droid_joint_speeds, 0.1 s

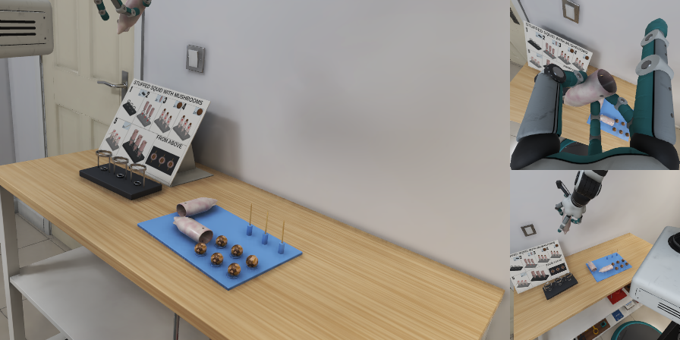R joints -11 4 139 58 -24 87, 591 16 1365, 78 -20 -59, -54 -69 -48, 42, tips 0 -33 146, 100 -33 140, 15 21 146, -16 24 145, -89 -29 145. Torso joints 995. Base. Camera -403 -588 1372, 91 24 -34, 30 -95 11

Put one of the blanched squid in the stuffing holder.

[-0.47, 0.08, -0.12, 0.12, -0.32, -0.25, 0.83, 0.000, 0.000, 0.000, 0.000, 0.000, 0.000, 0.000, 0.000, 0.000, 0.000, 0.000, 0.000, 0.000, 0.000, 0.000, 0.000, 0.000, 0.000, 0.00]
